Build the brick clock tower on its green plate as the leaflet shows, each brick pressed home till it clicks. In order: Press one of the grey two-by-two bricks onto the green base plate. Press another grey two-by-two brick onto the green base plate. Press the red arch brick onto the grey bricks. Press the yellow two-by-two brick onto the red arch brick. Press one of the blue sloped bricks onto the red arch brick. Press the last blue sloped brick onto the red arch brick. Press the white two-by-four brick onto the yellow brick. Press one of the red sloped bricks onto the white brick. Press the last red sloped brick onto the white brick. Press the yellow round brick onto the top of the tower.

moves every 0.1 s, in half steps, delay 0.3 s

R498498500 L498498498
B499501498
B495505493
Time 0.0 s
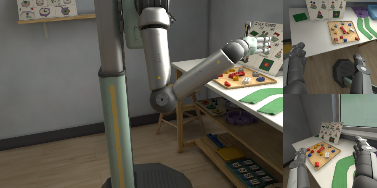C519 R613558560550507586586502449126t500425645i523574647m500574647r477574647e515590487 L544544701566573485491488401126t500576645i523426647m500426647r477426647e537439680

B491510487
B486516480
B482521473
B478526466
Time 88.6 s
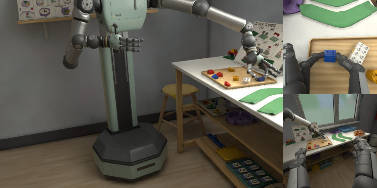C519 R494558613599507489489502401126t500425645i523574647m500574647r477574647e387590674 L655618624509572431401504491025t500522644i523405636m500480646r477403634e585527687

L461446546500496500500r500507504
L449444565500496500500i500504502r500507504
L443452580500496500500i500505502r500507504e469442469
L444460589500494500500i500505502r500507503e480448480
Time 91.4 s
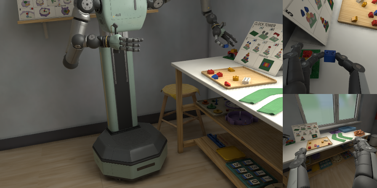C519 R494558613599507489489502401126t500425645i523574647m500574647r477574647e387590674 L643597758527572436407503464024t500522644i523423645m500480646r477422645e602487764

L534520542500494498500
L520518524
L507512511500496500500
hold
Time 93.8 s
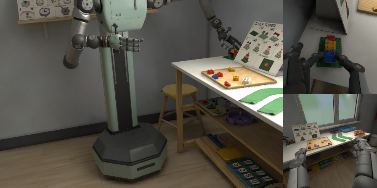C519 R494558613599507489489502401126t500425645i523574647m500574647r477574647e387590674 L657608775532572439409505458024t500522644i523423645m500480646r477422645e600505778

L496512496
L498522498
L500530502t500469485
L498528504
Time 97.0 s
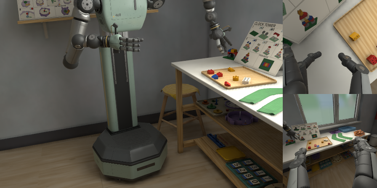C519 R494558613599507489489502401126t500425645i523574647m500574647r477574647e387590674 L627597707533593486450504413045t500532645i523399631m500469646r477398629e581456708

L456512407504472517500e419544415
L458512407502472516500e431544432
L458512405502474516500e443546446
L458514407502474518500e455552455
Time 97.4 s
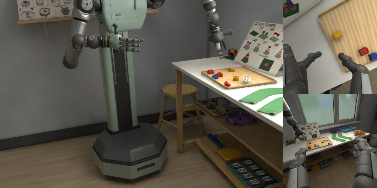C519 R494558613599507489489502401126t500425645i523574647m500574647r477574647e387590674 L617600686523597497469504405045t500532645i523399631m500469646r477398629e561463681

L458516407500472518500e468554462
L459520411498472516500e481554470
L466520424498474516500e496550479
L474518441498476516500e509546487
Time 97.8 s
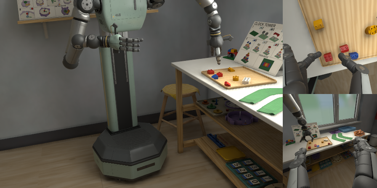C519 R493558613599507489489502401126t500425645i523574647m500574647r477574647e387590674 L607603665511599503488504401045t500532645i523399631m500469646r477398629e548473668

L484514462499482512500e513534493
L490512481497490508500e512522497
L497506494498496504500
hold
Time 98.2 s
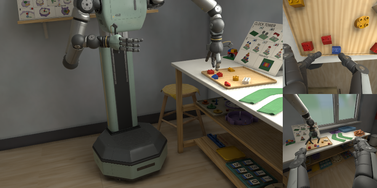C519 R493558613599507489489502401126t500425645i523574647m500574647r477574647e387590674 L599607648498600504508504400045t500532645i523399631m500469646r477398629e545484663

hold
hold
hold
hold
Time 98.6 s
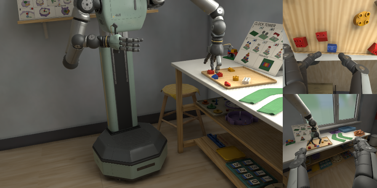C519 R493558613599507489489502401126t500425645i523574647m500574647r477574647e387590674 L598609645494600503512504401045t500532645i523399631m500469646r477398629e547486663

L502500504
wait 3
L499512494t500497500i500498498m500503500e499522494
L499526488t500496500m500504500e493542487
L497534490t500496500m500505500e495548487
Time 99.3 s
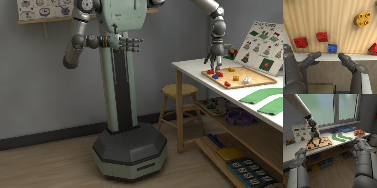C519 R493558613599507489489502401126t500425645i523574647m500574647r477574647e387590674 L599609646494600503512504401045t500532645i523399631m500469646r477398629e547487663

L499532494t500496500i500498498m500504500e499540492
L498522498498498500500t500496500m500504500e502528496
L500512500t500496500m500504500e502516498
L500506502t500496500m500504500
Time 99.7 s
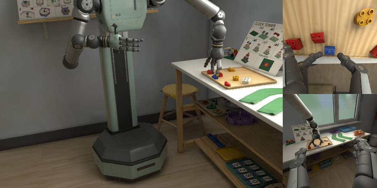C519 R493558613599507489489502401126t500425645i523574647m500574647r477574647e387590674 L598615643494600503512504401038t500529645i523399631m500473646r477398629e546493661

Lt500496500m500504500
Lt500496500m500504500
Lt500495499i500498498m500509498
Lt500483493i500501500m500527488r500505504
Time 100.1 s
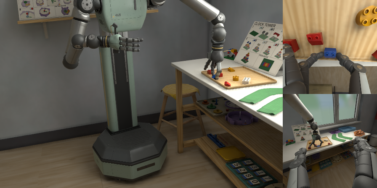C519 R493558613599507489489502401126t500425645i523574647m500574647r477574647e387590674 L599618643494600503513503401030t500525645i523400631m500478646r477398629e546497660

L500496502t500471486i500503503m500542475r500506505
L500488504t500468484i500506505m500545471r500506505
L499480510t500468484i500506505m500545471r500506505
L501468526500496500500i500506505r500506505
L505460547500488500500i500505504r500507505
L509458569500478500500r500507504
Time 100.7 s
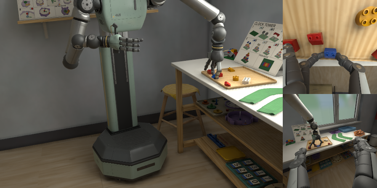C519 R493558613599507489489502401126t500425645i523574647m500574647r477574647e387590674 L598617643494600503513503401025t500522644i523403634m500480646r477403633e546496660

L511464584500468500500i500502501r500506504
L517468590500464500500r500506504
L518474594500464500500i500501501r500507504
L522480595500464500500i500504502r500504502
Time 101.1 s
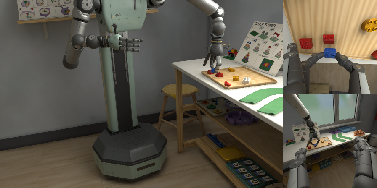C519 R493558613599507489489502401126t500425645i523574647m500574647r477574647e387590674 L599609652494600502522503402025t500522644i523410639m500480646r477410639e544490661

L524482593500464500500e546476525
L526484593500464500500i500502501r500501500e549478527
L528484594500464500500i500503502r500502501
L530486594502464500500
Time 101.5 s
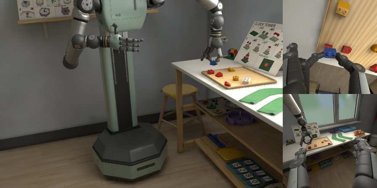C519 R493558613599507489489502401126t500425645i523574647m500574647r477574647e387590674 L603603672494600500548503412025t500522644i523412640m500480646r477418643e549484665

L533488590500464500500r500503501
L537490590500464500500i500501500
L537492588500464500500
L541494589500464500500r500502501
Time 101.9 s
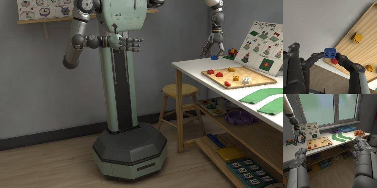C519 R494558613599507489489502401126t500425645i523574647m500574647r477574647e387590674 L609600692494600499570503428025t500522644i523416643m500480646r477419644e560480671

L543494585500464500500i500502501
L547494583500464500500
L551496584500464500500e560498565
L554498582500464500500e557498570
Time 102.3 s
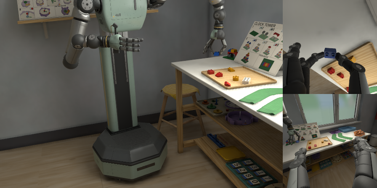C519 R494558613599507489489502401126t500425645i523574647m500574647r477574647e387590674 L618599712495600497587503450025t500522644i523417643m500480646r477421645e574479681

L556498576500464498500
L560500575500464498500
L563502571500464500500
L567502567500464500500
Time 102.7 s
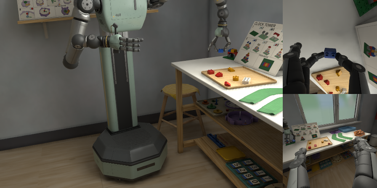C519 R494558613599507489489502401126t500425645i523574647m500574647r477574647e387590674 L629598730495600495597503476025t500522644i523419644m500480646r477423645e587479695

L572504562500464498500
L574508556500464498500
L575510550500466500500
L566514537500466500500
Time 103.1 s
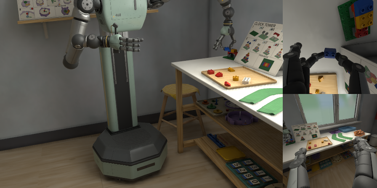C519 R494558613599507489489502401126t500425645i523574647m500574647r477574647e387590674 L643599746497600494600504504025t500522644i523419644m500480646r477423645e598481712

L552514526500470498500
L533512514500478498500
L515510506500486498500
L506506501
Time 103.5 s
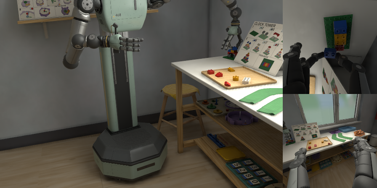C519 R494558614599507489489502401126t500425645i523574647m500574647r477574647e387590674 L660602757498600494595504530025t500522644i523420644m500480646r477423645e604487730

L500500500500498498500
hold
hold
hold
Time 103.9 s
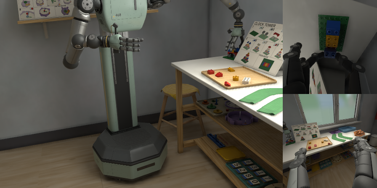C519 R494558613599507489489502401126t500425645i523574647m500574647r477574647e387590674 L665605759499600494591504541025t500522644i523420644m500480646r477423645e606490736

hold
L496498500
L494498499
hold
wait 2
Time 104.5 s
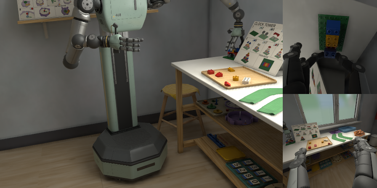C519 R494558613599507489489502401126t500425645i523574647m500574647r477574647e387590674 L665605759499600494591503542025t500522644i523420644m500480646r477423645e606490735

L497502508500500502500
L499506514502502504500
L499508514
L497506508
L496502502
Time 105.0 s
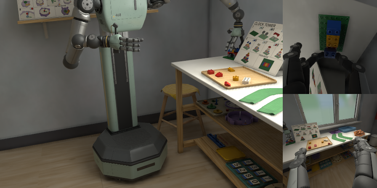C519 R494558613599507489489502401126t500425645i523574647m500574647r477574647e387590674 L664605759499600494591504541025t500522644i523420644m500480646r477423645e606491735

L496500498
L498498496
L502500498
L502504504
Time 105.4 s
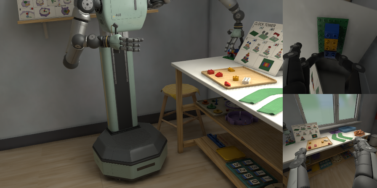C519 R494558613599507489489502401126t500425645i523574647m500574647r477574647e387590674 L664607761497600495591504541025t500522644i523420644m500480646r477423645e606492737

L497510508
L495524506
L496536504
L494532503
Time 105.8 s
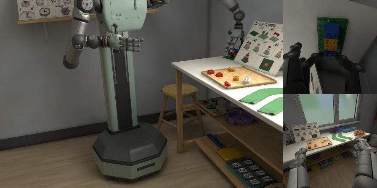C519 R494558613599507489489502401126t500425645i523574647m500574647r477574647e387590674 L665607760498600495591504541024t500522643i523420644m500480646r477423645e606493737

L494532503
hold
Li500501500m500545474
hold
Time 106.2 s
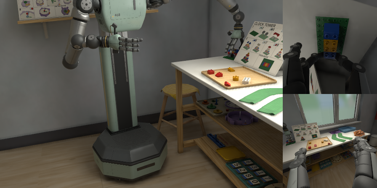C519 R493558613599506489489502401126t500425645i523574647m500574647r477574647e387590674 L665609760499600495591503540024t500521643i523420644m500480644r477423645e607495738

Le500500516
L495528506i500502501e499490528
Le499492528
Le499494528
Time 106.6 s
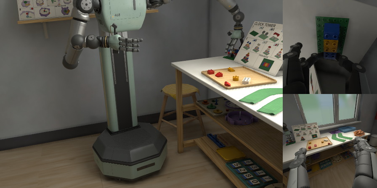C519 R493558613599507489489502401126t500425645i523574647m500574647r477574647e387590674 L665609760499600495591503540024t500521643i523421645m500480644r477423645e607495738

Le499496530
L495522506t500481493m500530488e499496530
L496510504t500497499m500506499
L498502504t500501500i500499500m500501500
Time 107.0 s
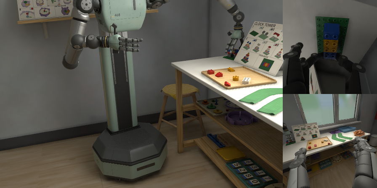C519 R493558613599507489489502401126t500425645i523574647m500574647r477574647e387590674 L665609760499600495591503540024t500521643i523422645m500480644r477423645e606490743

L498498504m500501500
L496494502t500501500m500501500
L496494502t500501500m500501500
L496492502t500504500m500498500
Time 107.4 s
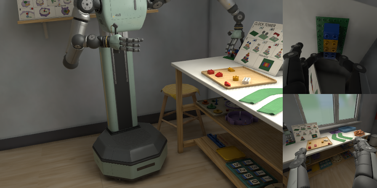C519 R494558613599507489489502401126t500425645i523574647m500574647r477574647e387590674 L665609760497600494591505541028t500523643i523422645m500477645r477423645e605487746

L496482502t500510501i500490494m500491501r500489494
L492466499500502500500t500515501i500484490m500485501r500486492
L485448492502508500500t500515501m500485501r500483490
L467436484506518501500t500514501i500487491m500486500r500487491
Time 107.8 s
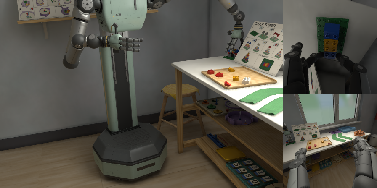C519 R494558613599507489489502401126t500425645i523574647m500574647r477574647e387590674 L665608760497600495591505541032t500526643i523421645m500476645r477423645e605487746

L447430470510532503500t500512501i500490492m500489500r500489492
L430434454514542503500i500492494r500492493
L424450442516544502500i500495496
L423466431514544501500r500496497
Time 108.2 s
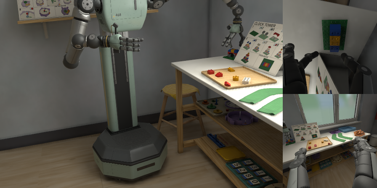C519 R494558614599507489489502401126t500425645i523574647m500574647r477574647e387590674 L660597758497600498595504531064t500541644i523404635m500460646r477405635e602477741

L424476424514546501500r500499499
L428484420514546499500i500499499r500499500e429482390
L435492415514544499500e425490395
L439498409514544498500e418500399
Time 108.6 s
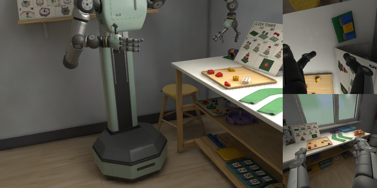C519 R494558613599507489489502401126t500425645i523574647m500574647r477574647e387590674 L644587744497599510600503498075t500547645i523398630m500454646r477397629e591465716

L444502404515546496500e412508402
L450506400515546494500e409514412
L460508399513544493500e410520422
L466510400511544493500e411528430
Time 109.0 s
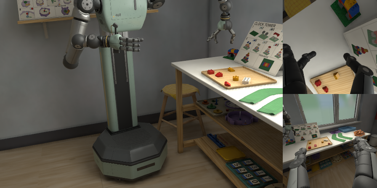C519 R494558613599507489489502401126t500425645i523574647m500574647r477574647e387590674 L631586725504598521593503464076t500547645i523399630m500454646r477397629e574463692

L470514400511546491500e414532439
L477516397509546489500e419534449
L483518394507546489500
L489518396507544489500
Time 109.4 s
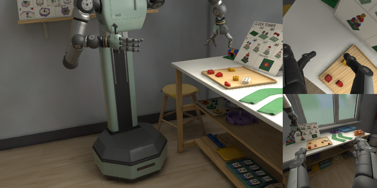C519 R494558613599507489489502401126t500425645i523574647m500574647r477574647e387590674 L623588702518595527576504435076t500547645i523399630m500454646r477397629e554467675

L495520397507546487500e443538472
L499522397505546487500e462528482
L505522400503546486500e477524488
L509522398501546486500e491522491
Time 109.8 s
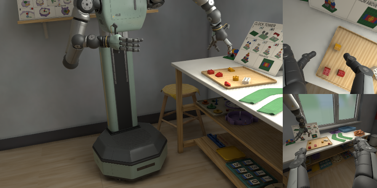C519 R493558613599507489489502401126t500425645i523574647m500574647r477574647e387590674 L620592679535591523549503413076t500547645i523399630m500454646r477397629e537475664

L513524401501546486500e495530489
L517524401502544484500e497538488
L521524402500544484500e499548486
L524524404498546486500e503554486
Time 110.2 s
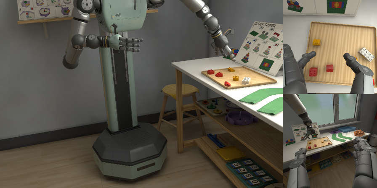C519 R493558613599507489489502401126t500425645i523574647m500574647r477574647e387590674 L622597656550586511517503401076t500547645i523399630m500454646r477397629e531480661

L528526404496548485500e513560487
L531526415494544485500
L529524431493542487500
L524520448495538489500
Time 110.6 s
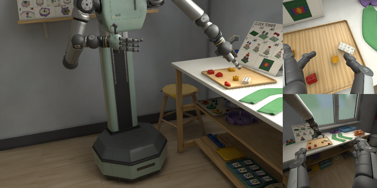C519 R493558613599507489489502401126t500425645i523574647m500574647r477574647e387590674 L627602633560579492482503402076t500548645i523399630m500454646r477397629e530490659

L515512469495526491500
L507508487496514496500
hold
L502500502498502500500
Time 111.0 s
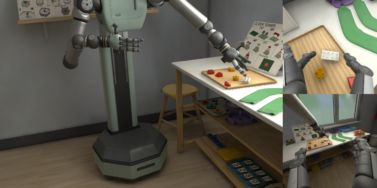C519 R493558613599507489489502401126t500425645i523574647m500574647r477574647e387590674 L633608618562573471455503411076t500548645i523399630m500454646r477397629e534501657

hold
hold
hold
hold
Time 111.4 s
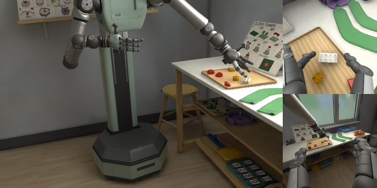C519 R493558613599507489489502401126t500425645i523574647m500574647r477574647e387590674 L633608617561572467451502413076t500548645i523399630m500454646r477397629e535503657

L504498504
hold
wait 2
L499514506t500498500m500503500
L497530510500498500500t500496500m500505500
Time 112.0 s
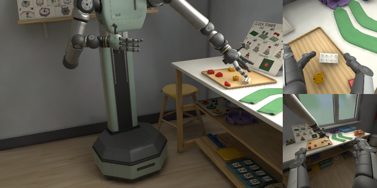C519 R493558613599507489489502401126t500425645i523574647m500574647r477574647e387590674 L634608617561572467451502413076t500548645i523399630m500454646r477397629e535503657

L497538510m500505500e512526501
L498536504m500505500e514526501
L500526504t500496500m500505500
L500514504t500496500m500505500
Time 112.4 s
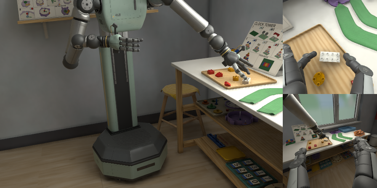C519 R493558613599507489489502401126t500425645i523574647m500574647r477574647e387590674 L634613618562572468452502412071t500546645i523399630m500457646r477397629e536506657

L500504502t500496500m500505500
Lt500495500m500505500
Lt500494499i500499499m500509499
Lt500481496i500502501m500529492r500503502
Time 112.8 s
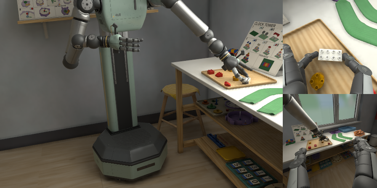C519 R493558613599507489489502401126t500425645i523574647m500574647r477574647e387590674 L633618619562572468452502412062t500542645i523399630m500462646r477397629e537510657

Lt500468491i500505504m500546482r500506505
L500496502t500464489i500507505m500550477r500506505
L500488504t500463488i500506504m500551476r500506505
L499476510i500503502r500506505
L493462527500498500500i500501501r500507505
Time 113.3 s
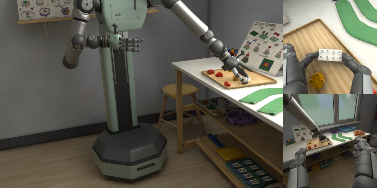C519 R493558613599507489489502401126t500425645i523574647m500574647r477574647e387590674 L633618619562572468452502412057t500539645i523404635m500465646r477401632e538510657

L489450549500494500500r500507505
L484448573500488500500e474452499
L482454591500484500500i500499499r500504502e485442504
L483462601500482500500e497438510
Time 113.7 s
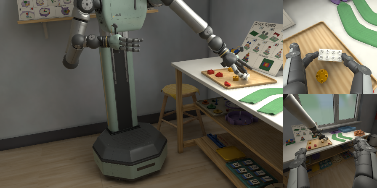C519 R494558613599507489489502401126t500425645i523574647m500574647r477574647e387590674 L632612623562572469453502412056t500539644i523412641m500465646r477408638e535506657

L487470605500482500500e495456508
L491476608500482500500i500502501r500504502e493470505
L493478608500482500500i500504502r500505503e499474506
L495482608500482500500e504484504
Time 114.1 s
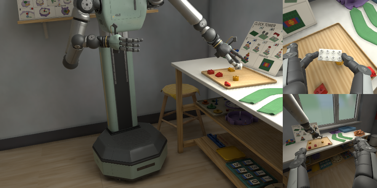C519 R493558613599507489489502401126t500425645i523574647m500574647r477574647e387590674 L628603642565572476463502407056t500539644i523412640m500465646r477414641e531493658

L499482608500480500500i500504502r500504502e510486505
L503484609502480500500i500504502r500502501e519488506
L506488609502482500500e526494505
L508488610500482500500i500504502r500501500e537498508
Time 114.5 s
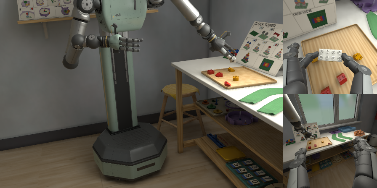C519 R493558613599507489489502401126t500425645i523574647m500574647r477574647e387590674 L627598666568572485476502403056t500539644i523415642m500465646r477418644e530487659

L512490610500482500500e545498509
L517492608500482500500e546512507
L519494609500482500500i500502501r500502501
L523496609500480500500
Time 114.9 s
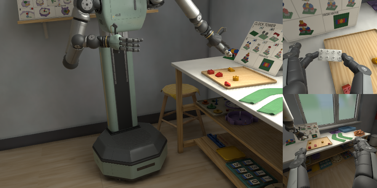C519 R493558613599507489489502401126t500425645i523574647m500574647r477574647e387590674 L628596690569572495490503401056t500539644i523419644m500465646r477420645e536485661

L527496607500480500500
L531498606500482500500
L535498604500482500500e583506537
L542500601500482500500e586506545
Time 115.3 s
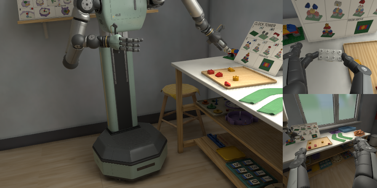C519 R493558613599507489489502401126t500425645i523574647m500574647r477574647e387590674 L633594714569572505504502400056t500539644i523421645m500465646r477422645e548487663

L544502601500482500500e580512547
L548502598500482500500e573518548
L552504594500482500500e569516552
L559506591500482500500e567520555
